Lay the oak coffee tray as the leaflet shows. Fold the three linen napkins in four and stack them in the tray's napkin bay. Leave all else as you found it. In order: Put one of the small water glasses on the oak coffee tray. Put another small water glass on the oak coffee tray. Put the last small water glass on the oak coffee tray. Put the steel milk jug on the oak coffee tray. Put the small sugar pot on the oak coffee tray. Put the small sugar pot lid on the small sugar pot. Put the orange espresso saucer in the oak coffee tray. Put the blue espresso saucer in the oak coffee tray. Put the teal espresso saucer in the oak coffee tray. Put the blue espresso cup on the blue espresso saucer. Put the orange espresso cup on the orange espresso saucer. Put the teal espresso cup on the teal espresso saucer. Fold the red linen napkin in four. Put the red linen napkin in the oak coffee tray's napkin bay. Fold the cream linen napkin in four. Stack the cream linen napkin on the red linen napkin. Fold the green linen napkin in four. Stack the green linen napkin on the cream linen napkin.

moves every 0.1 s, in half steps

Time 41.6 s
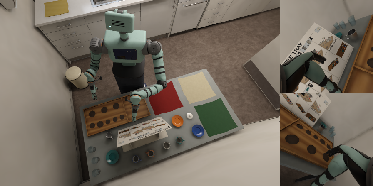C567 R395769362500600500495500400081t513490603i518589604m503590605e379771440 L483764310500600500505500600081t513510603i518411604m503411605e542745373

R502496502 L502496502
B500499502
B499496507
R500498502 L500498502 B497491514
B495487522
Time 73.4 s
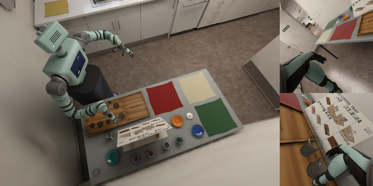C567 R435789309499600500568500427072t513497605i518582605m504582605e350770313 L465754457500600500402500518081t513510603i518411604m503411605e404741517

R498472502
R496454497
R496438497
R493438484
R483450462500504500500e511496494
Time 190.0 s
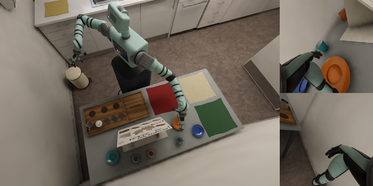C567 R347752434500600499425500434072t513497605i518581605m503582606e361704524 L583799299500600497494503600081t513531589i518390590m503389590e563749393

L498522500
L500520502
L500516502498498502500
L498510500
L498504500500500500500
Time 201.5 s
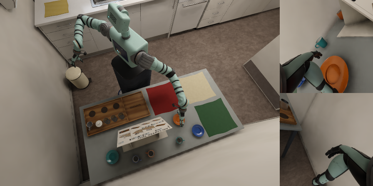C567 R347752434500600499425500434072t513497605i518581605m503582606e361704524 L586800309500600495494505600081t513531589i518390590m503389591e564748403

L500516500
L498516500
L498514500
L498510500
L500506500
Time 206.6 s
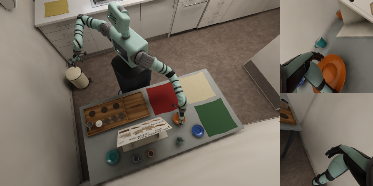C567 R347752434500600499425500434072t513497605i518581605m503582606e361704524 L585799310501600496494504600081t513520597i518403599m503407603e563749404

L471474523500504502500
L460480529500506500500
L453488534500506500500
L448492537500506502500t499498501i499515505
L446492537502508502500
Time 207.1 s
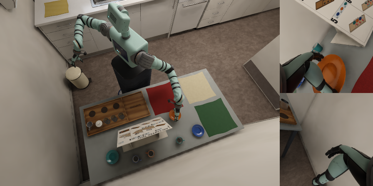C567 R347752434500600499424500434072t513497605i518581605m503582606e361704524 L574795318500600495498505600081t513520598i518403599m504407603e562748415

L444494536502508500500e478508539
L446496537500506500500
L446496537500508502500
L446494537502508502500
L446494537502508502500
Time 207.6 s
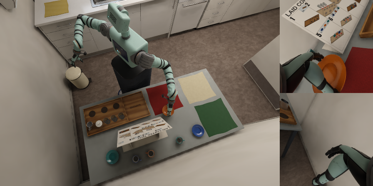C567 R347752434500600499425500434072t513497605i518581605m503582606e361704524 L559794328500600496505504600081t514521598i518404599m503408603e555750426

L447496535500508500500
L445496530500508500500t497498500i500516505m501508502e470508531
L444496526502508502500
L441496519502508502500
L439496513500508500500
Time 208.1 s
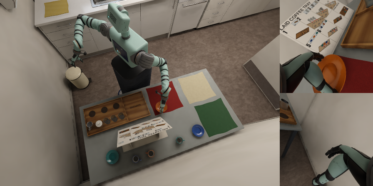C567 R347752434500600499425500434072t513497605i518581605m503582606e361704524 L543794336499600496512504599081t514521597i518404600m504408604e548751434

L438498506500508500500e489504504
L437498500500508500500e501502496
L438496496500508502500e508500489
L436496496502508502500e517498483
L436498496502508500500e523498478
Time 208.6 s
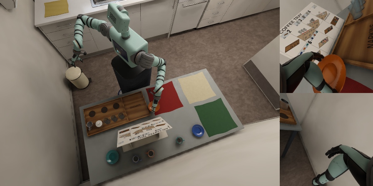C567 R347752434500600499425500434072t513497605i518581605m503582606e361704524 L525793337499600496520504598081t513521597i518404600m504407604e547752432

L436498496500508500500e523500474
L436498496500508502500e522502470
L436498496500508502500e519504463
L438496496500508500500e518506457
L442496497502508500500e516508456
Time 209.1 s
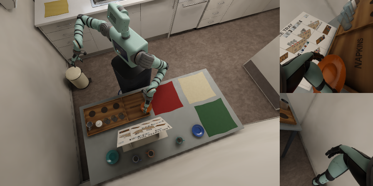C567 R347752434500600499425500434072t513497605i518581605m503582606e361704524 L507793336499600496527504596081t513521597i518404600m504407604e552753423

L464498499e510504471
Le506500491
Lt499498501m500509502
hold
hold
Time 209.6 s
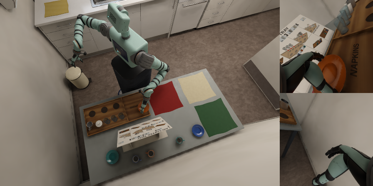C567 R347752434500600499425500434072t513497605i518581605m503582606e361704524 L502794336499600496529504596081t514521598i518404600m504408604e554754419

hold
hold
L502498498
hold
hold
L472498497498504502500
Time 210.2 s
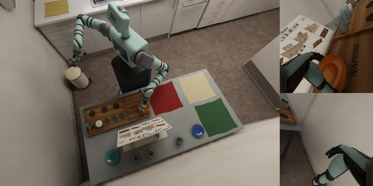C567 R347752434500600499425500434072t513497605i518581605m503582606e361704524 L502794336499600496529504596081t514521598i518404600m504408604e554754419

L444500495498506502500e481524474
L435498500500506500500e485524462
L436496504500508500500e477526471
L437496510500508500500e472526478
L438498515500506500500e479520472
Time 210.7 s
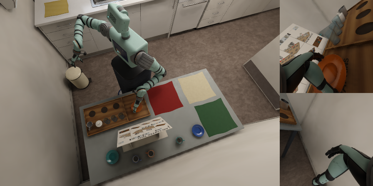C567 R347752434500600499425500434072t513497605i518581605m503582606e361704524 L484794337499600495535505593081t514521598i518404600m504408604e547761412

L440498517500506500500e476518475
L439496519502506502500e466522485
L439496519502506502500e472518476
L439498519500506500500e473518472
L439496519500506500500t497497500e466518475
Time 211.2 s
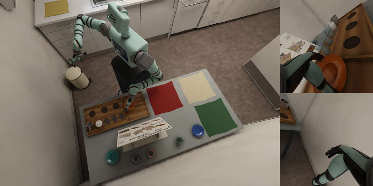C567 R347752434500600499425500434072t513497605i518581605m503582606e361704524 L467794343498600495540505591081t514521598i518404600m504408604e539766405

L439496519502506500500e468518467
L438496515502506502500e463518471
L439498509500506502500e459516468
L440498503e457514459
L440496495500502500500e456512451
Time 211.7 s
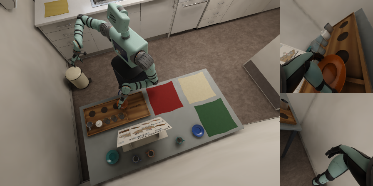C567 R347752434500600499425500434072t513497605i518581605m503582606e361704524 L449794345498600495544505590081t514521597i518404600m504408604e528771396

L439496488e453510448
L439498486e447510457
L440498485e448506453
L440496483e450502454
L442496483e446500465
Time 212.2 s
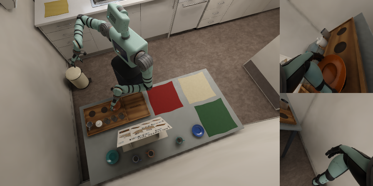C567 R347752434500600499425500434072t513497605i518581605m503582606e361704524 L432794341498600496544505590081t514521597i518404600m504408604e514773383

L440496483e448496462
L440496483e452490454
L442498483e450490462
L442502483e451488466
L444504483e455484457
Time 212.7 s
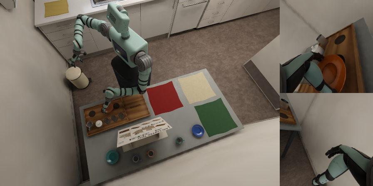C567 R347752434500600499425500434072t513497605i518581605m503582606e361704524 L414795336498600496544505590081t514521597i518404600m504408604e499771373

L452506483e463482460
L462508485
L473506491
L483504495
L493500497
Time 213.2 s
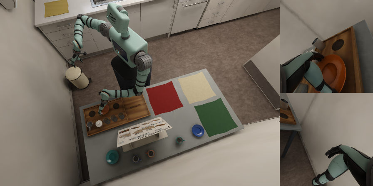C567 R347752434500600499425500434072t513497605i518581605m503582606e361704524 L406798333498600496544505590081t514521597i518404600m504408604e490767367

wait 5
L504496501
hold
hold
hold
hold
L504498501502500500500
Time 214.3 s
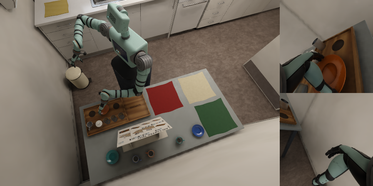C567 R347752434500600499425500434072t513497605i518581605m503582606e361704524 L406798333498600496544505589081t514521597i518404600m504408604e490767367

L504502501
L502504500
L502502500
L502502500
L502504498
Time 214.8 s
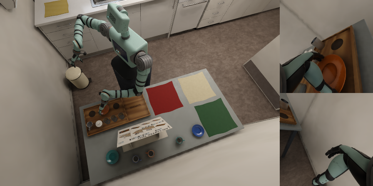C567 R347752434500600499425500434072t513497605i518581605m503582606e361704524 L406799333498600496544504590081t514521597i518404600m504408604e491767367

L502504498
L502502500
L504502501
L504504501
L502504500
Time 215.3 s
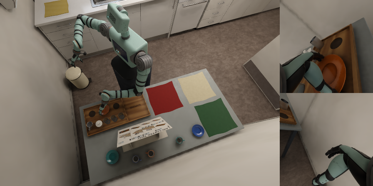C567 R347752434500600499425500434072t513497605i518581605m503582606e361704524 L406801333498600496544504590081t514521597i518404600m504408604e491768367

L502504500
L502504500
hold
L502496500
hold
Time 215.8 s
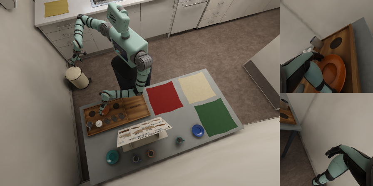C567 R347752434500600499425500434072t513497605i518581605m503582606e361704524 L406802333498600496544505590081t514521597i518404600m504407604e491768367

hold
hold
hold
hold
L504498499500502498500
L503500496
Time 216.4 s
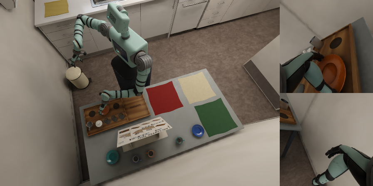C567 R347752434500600499425500434072t513497605i518581605m503582606e361704524 L406801333499600496545504589081t514521597i518404600m504407604e491767367

hold
hold
Lt499498501i500512504m499507501
Lt500500501i500504502m500502501
Lt500501500i500499500m500499500
Lt499501498i500499499m500499499
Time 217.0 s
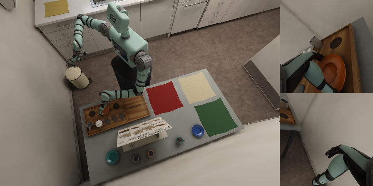C567 R347752434500600499425500434072t513497605i518581605m503582606e361704524 L406802333499600496545504589081t515522597i518401599m504406603e491767366

Lt499502498i500499499m500499499
Lt499503498i500499499m500499499
Lt497508494i500495496m500494495
Lt498510492i499489491m500484487
Lt499507492i499491493m500486489
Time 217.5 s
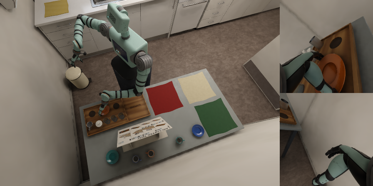C567 R347752434500600499425500434072t513497605i518581605m503582606e361704524 L406802333499600496545504589081t512530591i518394593m504395595e491767366

L504498501t500503496
Lt500501499i500499499m499498498
Lm499500500
Lt500499501
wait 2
L502480500
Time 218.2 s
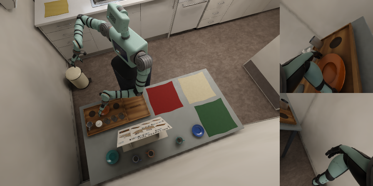C567 R347752434500600499425500434072t513497605i518581605m503582606e361704524 L406801333499600496545504589081t513530589i518391590m503390591e491767366

L504460501
L516452503500498502500
L531454510
L560468517
L583484526e569516523
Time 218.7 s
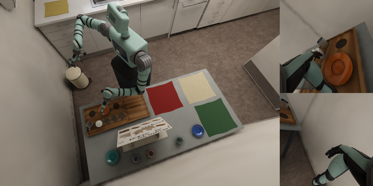C567 R347752434500600499425500434072t513497605i518581605m503582606e361704524 L415791336497600496544505589081t513530589i518391590m503390591e495770371

L596496528e585512526
L600500529e592508532
L600502531e594502532
L600504531e598494531
L601502523500498498500e601484527
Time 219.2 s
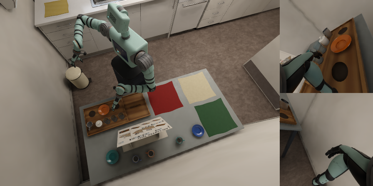C567 R347752434500600499425500434072t513497605i518581605m503582606e361704524 L442791344497600496544505589081t513530589i518391590m503390591e521771378

L601502513500496498500
L600502497500492498500
L601502483500490498500
L601502472500488500500e592450507
L599502470500486500500e589442505
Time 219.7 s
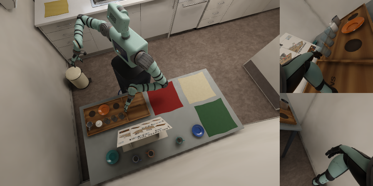C567 R347752434500600499425500434072t513497605i518581605m503582606e361704524 L469792340498600496536505593081t513530589i518391590m503390591e548760383

L599502470500486498500
L599500472500486498500
L599500482500486500500
L599500492498484500500
L602498501498482500500e556428547
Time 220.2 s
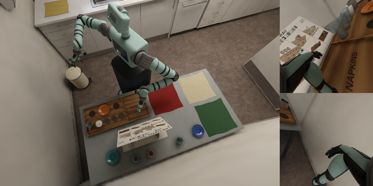C567 R347752434500600499425500434072t513497605i518581605m503582606e361704524 L497793335498600496523504597081t513530589i518391590m503390591e569742390

L602496507500480500500e549426552
L602498509500480498500e542430559
L602498509498480498500e530434559
L600498509498480500500
L600498509500480500500
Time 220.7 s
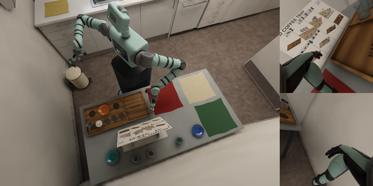C567 R347752434500600499425500434072t513497605i518581605m503582606e361704524 L525793338499600496504504600081t513530589i518391590m503390591e579722405

L599498505500482498500e489488588
L596498496500482498500e468526602
L590496476498482500500e472530560
L582496454498482500500e483530513
L577498437500482498500e486542487
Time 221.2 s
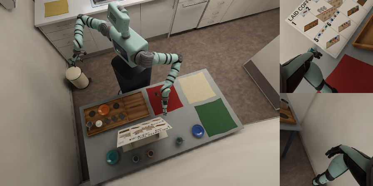C567 R347752434500600499425500434072t513497605i518581605m503582606e361704524 L551792331500600496487504599081t513530589i518391590m503390591e576724421

L573496428500484498500e485550473
L571496426500484498500e482556464
L573496428498482498500e486548455
L573496428498482500500e499524443
L568494430500484500500e508506434
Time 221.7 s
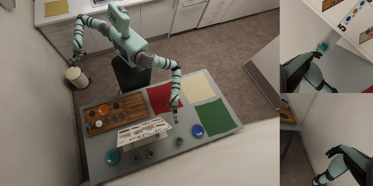C567 R347752434500600499425500434072t513497605i518581605m503582606e361704524 L572791312500600496472504596081t513530589i518391590m503390591e574734410

L559494438500486498500
L549496446498488498500
L536496460498492498500
L526494472500494498500
L511494484
